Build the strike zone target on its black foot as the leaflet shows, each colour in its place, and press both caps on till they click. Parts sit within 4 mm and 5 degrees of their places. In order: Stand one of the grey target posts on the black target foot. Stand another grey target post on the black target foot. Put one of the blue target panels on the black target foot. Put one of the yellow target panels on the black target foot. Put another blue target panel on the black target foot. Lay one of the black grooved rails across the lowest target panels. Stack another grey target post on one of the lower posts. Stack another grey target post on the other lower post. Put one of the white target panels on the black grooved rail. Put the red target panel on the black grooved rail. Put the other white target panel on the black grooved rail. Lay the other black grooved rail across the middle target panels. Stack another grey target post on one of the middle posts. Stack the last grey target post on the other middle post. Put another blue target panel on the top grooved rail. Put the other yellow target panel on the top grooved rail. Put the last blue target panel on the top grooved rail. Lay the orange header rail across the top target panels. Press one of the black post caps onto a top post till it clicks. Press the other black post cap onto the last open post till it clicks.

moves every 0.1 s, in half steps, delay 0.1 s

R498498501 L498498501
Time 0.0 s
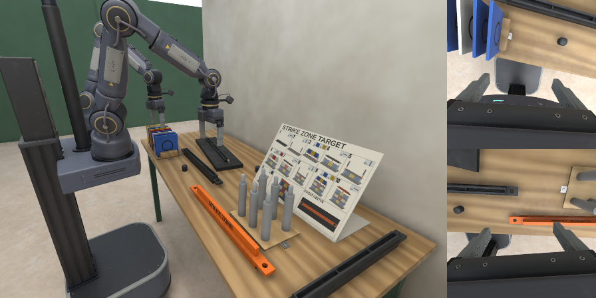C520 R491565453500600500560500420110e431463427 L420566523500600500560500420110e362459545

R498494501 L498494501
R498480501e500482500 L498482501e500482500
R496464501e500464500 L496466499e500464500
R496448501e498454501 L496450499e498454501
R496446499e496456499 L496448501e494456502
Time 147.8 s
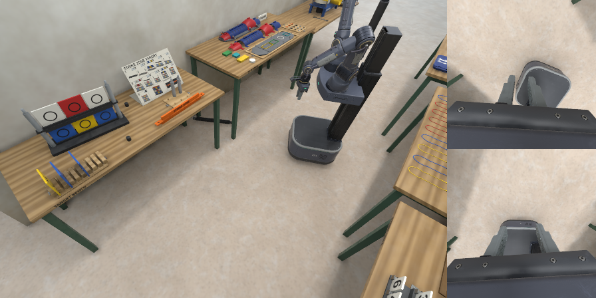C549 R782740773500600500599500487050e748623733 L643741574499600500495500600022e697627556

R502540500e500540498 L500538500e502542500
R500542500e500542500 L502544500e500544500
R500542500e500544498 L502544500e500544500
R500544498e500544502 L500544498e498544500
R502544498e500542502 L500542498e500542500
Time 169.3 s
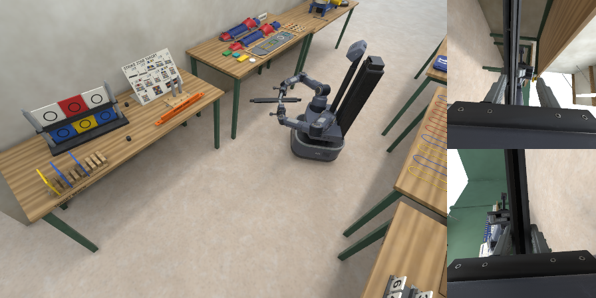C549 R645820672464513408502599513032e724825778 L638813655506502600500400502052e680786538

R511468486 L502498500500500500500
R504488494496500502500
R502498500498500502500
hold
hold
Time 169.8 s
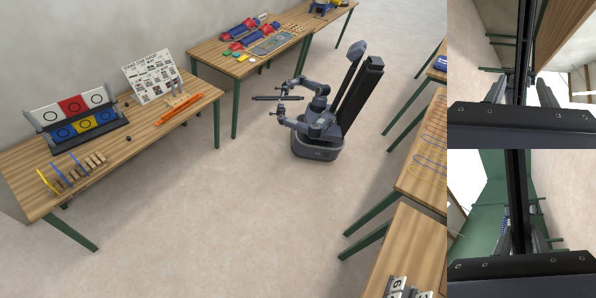C549 R648813669465500406500600500032e724832776 L638813656506500600500400500052e679788538

hold
hold
L502498502
hold
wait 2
L505500526500494500500
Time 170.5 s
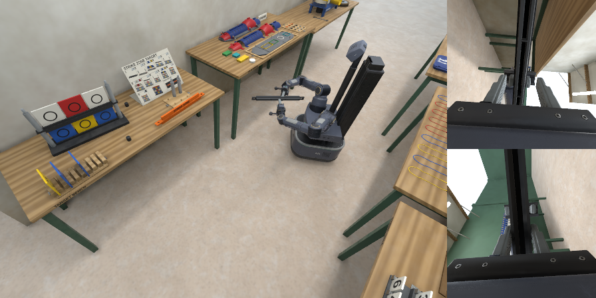C549 R648813669465500406500600500032e724832776 L638813656506500600500400500052e679788538

L508500550500490500500
L508500560500490500500
L506498556
L504498552500496502500
L502498544500498502470
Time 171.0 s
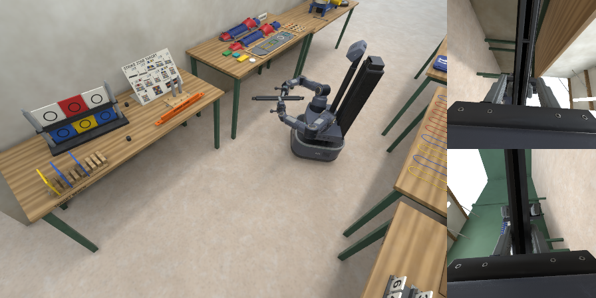C549 R648813669465500406500600500032e724832776 L639813669500500600500400500052e672793543

L501498526
L500498512
hold
hold
hold
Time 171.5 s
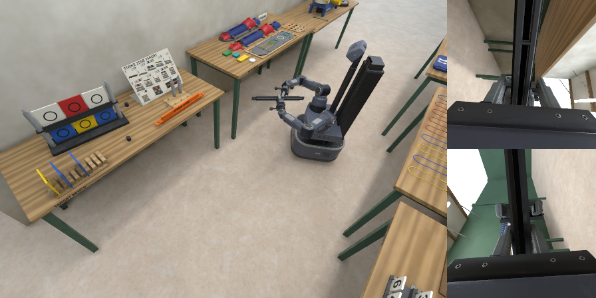C549 R648813669465500406500600500032e724832776 L639813674499500600500400500052e669795545

hold
hold
hold
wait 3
R502498500500500500518
hold
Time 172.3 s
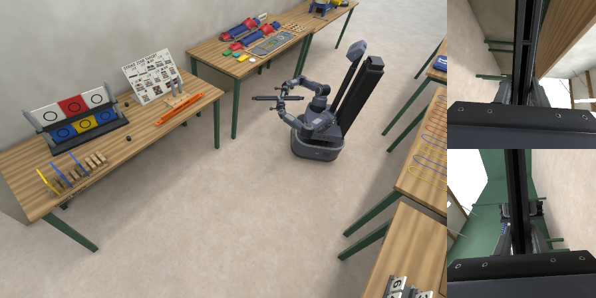C549 R648813669465500406500600500032e724832776 L639813674499500600500400500032e669795545

hold
hold
hold
R502500504
R511500524
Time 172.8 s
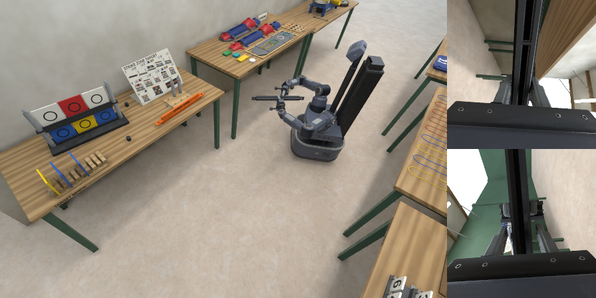C549 R648813670465500406500600500050e724832776 L639813674499500600500400500032e669795545

R520500549
R529500571504500498500
R533506581508498496496 L502498496
R533518581522498493500e563468519 L501500474494496496500
R529530575534498489500 L498502446488492492500
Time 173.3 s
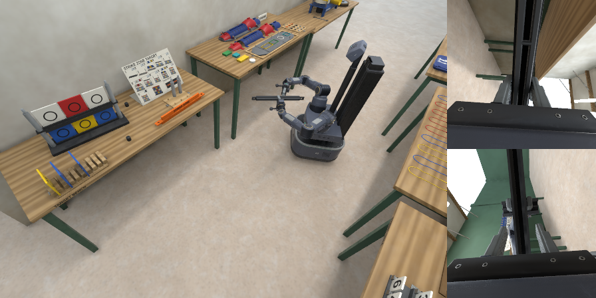C549 R653813683465503406501600503050e737832779 L639813674499500600500400500032e669795545

R525536569545496486500 L495502424483486487500
R523538563549496484500 L493504416479484485500
R524538559551496484500 L493504418475484483500
R524540559549496486500 L493506424473482481500
R524540561549496486500e512412494 L493506430471480481500
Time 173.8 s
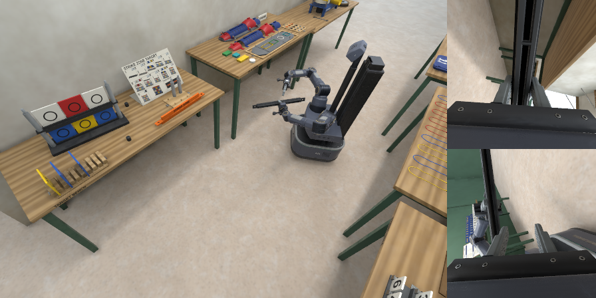C549 R659823701470541414512591540046e747810784 L638814655489517598488402516032e686775539

R521538563549498484500e506418490 L493506436469478479500
R523536563549498484500e503422486 L492504440467478479500
R523536563549498484500e501424484 L494506440467480479500
R523534563549496486500e499430482 L494506442469480481500
R523534565549496486500e493430478 L494506442469478481500
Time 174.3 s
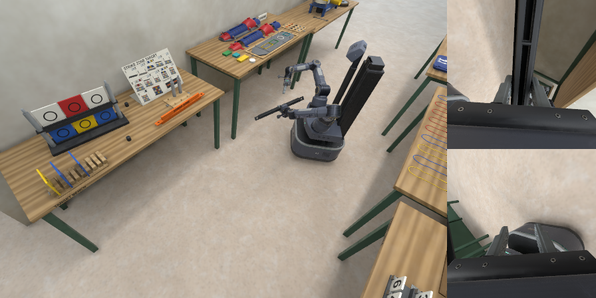C549 R666834719481580444522559578046e750785780 L636817637477550583461417540032e707744554

R523532565549496484500e487434475 L496506442469478479500
R525530565549498484500e485440475 L496504440469480479500
R525528565549498486500e485450475 L497504438469480479500
R523528563547496486500e481456477 L497504438467478479500
R518522551537498487500e481468481 L497504438467478479500
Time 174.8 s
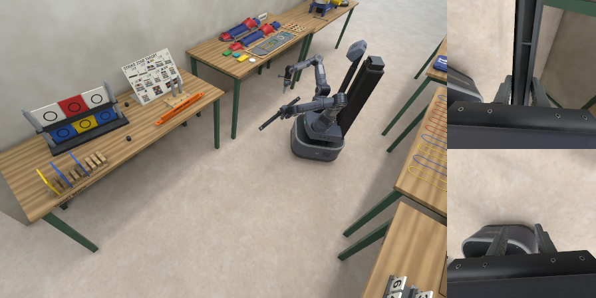C549 R672842737495598483524517595046e746771774 L635819621475576560438440550032e715736565

R513514535526498491500e485478487 L499502438467478479500
R509506518516498497500e492490494 L499502436469478479500
L500502440469480479500
L501504438469480479500
L501502438467478479500
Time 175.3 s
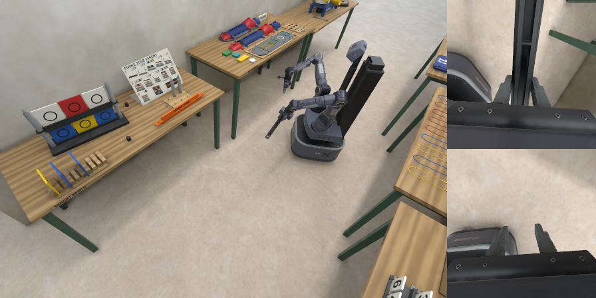C549 R674845743500600500523500597046e745768772 L634820605483594530419470550032e713735567

L501500438469478479500
R500498500 L502500442471480479500
L502500450475484481500
L501498464481488487500
L503496480490494494500
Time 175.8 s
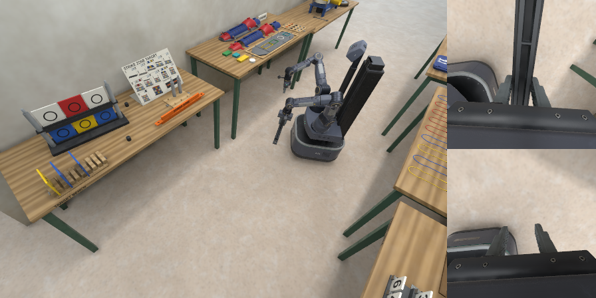C549 R674845743500600500523500597046e745768772 L634821590498600503408497538032e706737566

L502498494496498498500
hold
hold
L502496500
R500496500 L502492500
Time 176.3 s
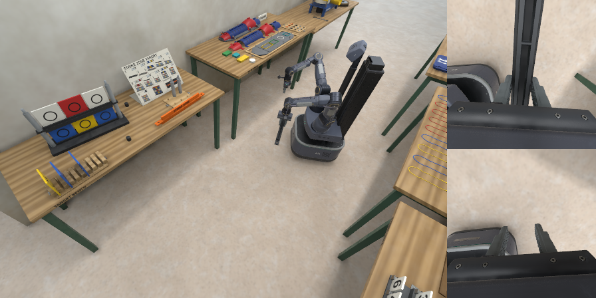C549 R674845743500600500523500597046e745768772 L635821588500600500407500537032e706737566

R500490500e498490500 L500488500e500492496
R500482500e498482500 L500480500e498484496
R502474500e498476500 L500474500e498476498
R502470498e498472500 L502468500e500470500
R502464498e498464500 L502460500e500464500
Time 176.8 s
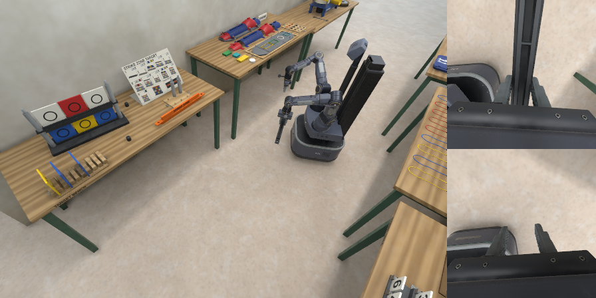C549 R674840743500600500523500597046e745763772 L635816588500600500407500537032e706733566

R500458500e498460500 L502454498e502458500
R500452500e498456500 L500450498e502456500
R500446500e500452498 L500444500e502454500
R502446500e500452498 L502444500e502454500
R502450500e500454498 L502450500e502456500
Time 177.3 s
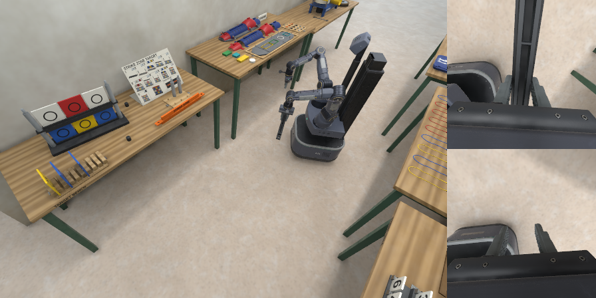C549 R674827743500600500523500597046e745751772 L635803588500600500407500537032e706721566

R502456500e498458500 L500456500e500458500
R500458500e498460500 L500456500e500458500
R502458500e498460500 L502456500e500458500
R502456500e498456500 L502454500e500456500
R502456500e498456500 L502454500e500456500
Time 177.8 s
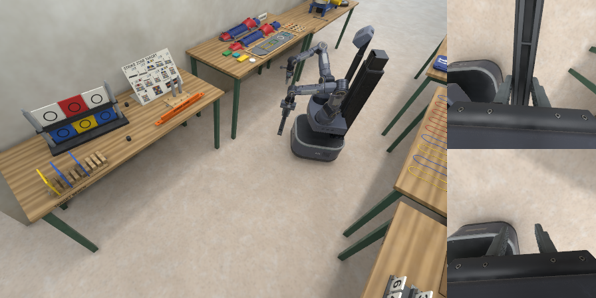C549 R674817743500600500523500597046e745742772 L635792588500600500407500537032e706712566

R500456498e496458500 L500454498e500456500
R500454498e498458500 L500454498e500456500
R500456500e498458500 L500454500e500456500
R502454500e498456500 L502452500e500456500
R502456500e498458500 L502454500e500456500
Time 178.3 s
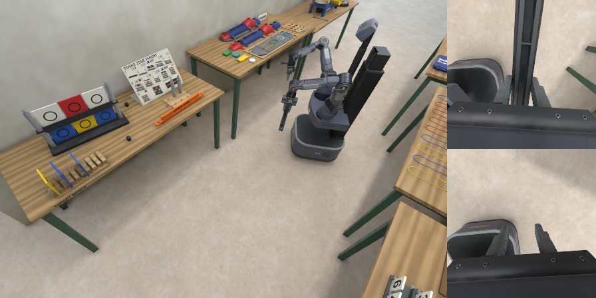C549 R674805743500600500523500597046e745728772 L635780588500600500407500537032e706698566

R502456500e498458500 L502454500e500456500
R502454500e498458500 L502454500e500458500
R502454500e498458500 L502454500e500458500
R500456500e498458500 L500454498e500458500
R500458500e496458500 L500456500e500458500
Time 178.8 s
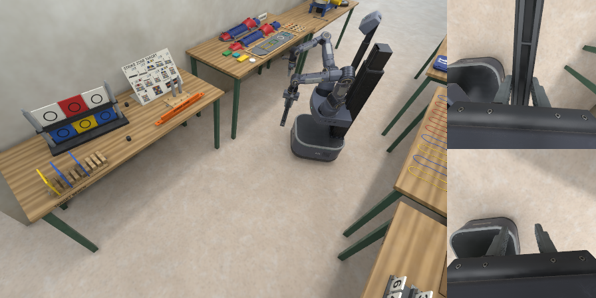C549 R674793743500600500523500597046e745717772 L635768588500600500407500537032e706687566

R502458498e498458500 L502456500e500458500
R502458498e498460500 L502456500e500458498
R502456500e498458500 L502454498e500458500
R500456500e498458500 L502454498e500456500
R502458500e498458502 L502456500e500458500
